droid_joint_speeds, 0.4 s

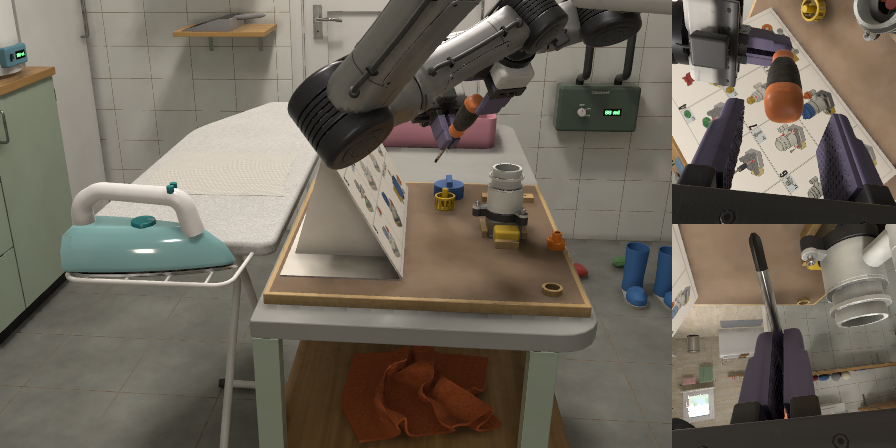R joints 52 22 -74 70 -84 96 65, 457 -91 176, -63 24 -74, -36 -93 -1, 5. L joints 40 16 -84 128 1 -98 -21, 352 -49 285, 65 -25 -72, -67 26 -70, 54. Torso joints 600. Base. Camera -378 854 523, 72 -59 -38, -64 -77 -1

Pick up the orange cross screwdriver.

[0.00, 0.00, 0.00, 0.00, 0.00, 0.00, 0.00, 1.00, 0.01, -0.01, 0.00, -0.07, 0.00, 0.05, -0.01, 0.51, 0.000, 0.000, 0.000, 0.000]
